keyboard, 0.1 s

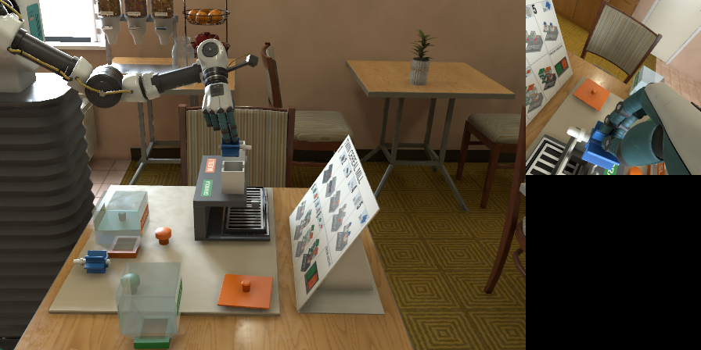R -71 473 1251, 19 98 -9, 2 -9 -100, 0, tips 15 41 124, 24 53 125, 5 54 125, -10 43 55, -22 42 51. Base. Camera 1516, 1 42 91, 100 -2 0

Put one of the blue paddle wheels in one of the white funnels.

> d1 f7 w1
